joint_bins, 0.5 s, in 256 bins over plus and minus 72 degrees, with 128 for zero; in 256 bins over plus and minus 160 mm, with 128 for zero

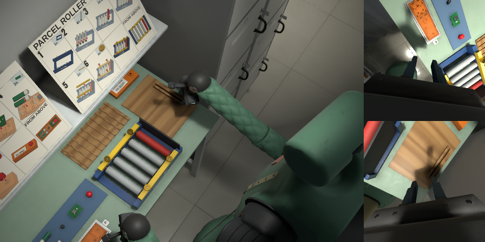R joints 2 7 -10 120 5 -104 137, 629 -189 154, 30 3 -95, 79 -56 23, 36. L joints -24 24 5 140 16 -99 65, 422 371 164, 28 10 -96, 76 -63 16, 36. Torso joints 934. Base. Camera 129 505 1742, 25 -35 -90, -75 -66 5

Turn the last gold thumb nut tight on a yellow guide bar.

128 128 128 128 128 128 128 83 128 128 129 128 129 128 128 84 128 128 128 128
